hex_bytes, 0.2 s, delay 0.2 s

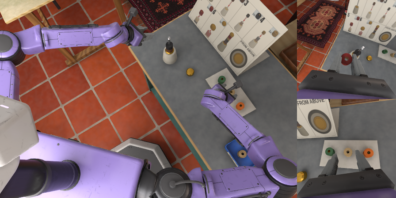R 250 998 322, 48 78 40, 64 0 -77, 55. L -97 843 547, 52 72 46, 66 0 -75, 31. Base. Camera 1070, -10 95 29, 99 11 0

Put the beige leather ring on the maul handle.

7DF8098DF8008008006B1800800800800800800C59800800800
